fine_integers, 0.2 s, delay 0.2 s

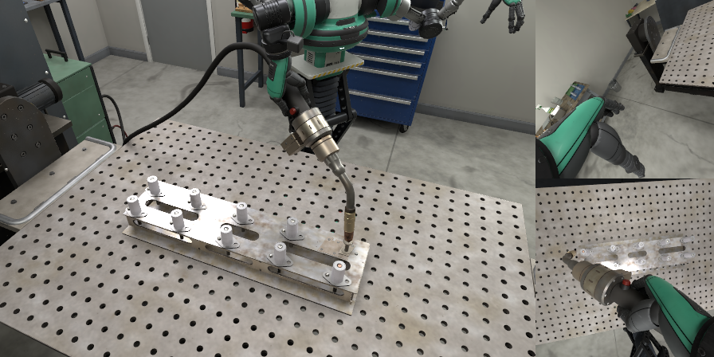R 498 -484 471, 15 75 -65, -7 -65 -76, 6, tips 21 47 120, 18 78 124, 4 57 124, -12 61 121, -28 65 109. L 370 466 459, 0 0 -100, -100 0 0, 96, tips 15 12 123, 21 -106 124, 4 -106 125, -13 -107 122, -28 -104 102. Base. Camera 1149 -982 916, -66 39 -64, 52 86 0
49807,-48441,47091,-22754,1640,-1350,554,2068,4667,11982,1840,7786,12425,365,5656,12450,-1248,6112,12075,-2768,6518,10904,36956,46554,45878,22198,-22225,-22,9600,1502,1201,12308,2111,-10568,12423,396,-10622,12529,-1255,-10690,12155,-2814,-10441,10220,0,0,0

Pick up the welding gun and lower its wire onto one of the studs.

49710,-48367,47660,-22902,1621,-1549,0,2045,6849,10708,1995,5962,12134,434,4624,12048,-1248,6130,12082,-2769,6526,10903,36770,46744,45864,22198,-22224,14,9600,1502,1201,12308,2111,-10568,12423,396,-10622,12529,-1255,-10690,12154,-2814,-10441,10220,0,-16,3
